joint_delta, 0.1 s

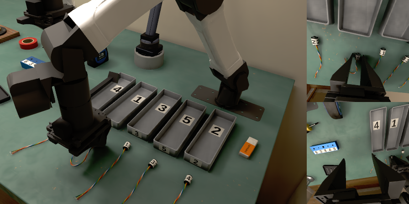R joints 43 7 89 81 90 42, 247 -87 153, 3 3 -100, -2 100 3, 75. L joints 28 35 83 62 90 28, 381 105 15, 0 1 -100, 1 100 1, 26. Camera 672 405 450, -68 -38 -62, -52 85 4

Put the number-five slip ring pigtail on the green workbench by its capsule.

L500491472544499500535
